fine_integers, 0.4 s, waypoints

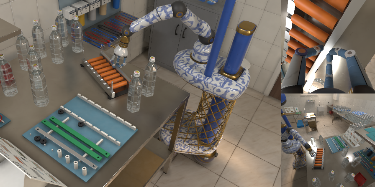R 456 445 68, 10 23 -97, -36 -90 -25, 12, tips 0 -22 146, 6 8 141, -5 8 141. Base. Camera -459 1693 1200, 37 -65 -66, -82 -56 9
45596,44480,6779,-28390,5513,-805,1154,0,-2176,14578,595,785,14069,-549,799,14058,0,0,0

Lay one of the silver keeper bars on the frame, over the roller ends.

45577,44445,5673,-28362,5511,-826,0,0,56,13421,-711,-430,13063,727,-426,12973,5,1,-1
